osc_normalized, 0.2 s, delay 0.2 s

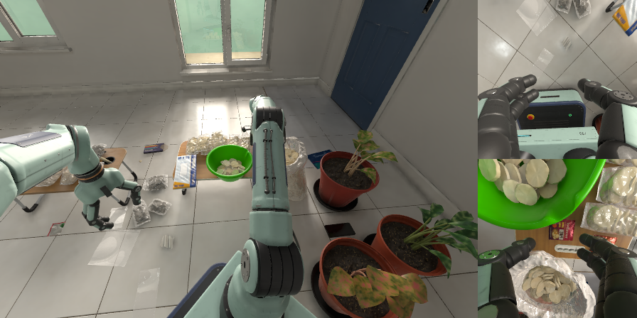R 498 -788 365, 0 0 -100, 70 -71 1, 79, tips 0 -52 176, 15 50 178, -15 50 178. L 528 -70 551, 0 0 -100, 0 -100 0, 75, tips 0 50 177, 15 -48 178, -15 -48 178. Camera 23 -63 1098, 46 -56 -69, -77 -64 0

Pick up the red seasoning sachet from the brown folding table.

[-0.010, -0.008, -0.188, 0.004, 0.003, 0.019, -0.05, 0.000, 0.000, 0.000, 0.000, 0.000, 0.000, 0.000, 0.000, 0.000, 0.000, 0.000, 0.000, 0.000, 0.000, 0.000, 0.01, 0.000, 0.000, 0.000, 0.000, 0.000, 0.000, 0.000, 0.000, 0.000]
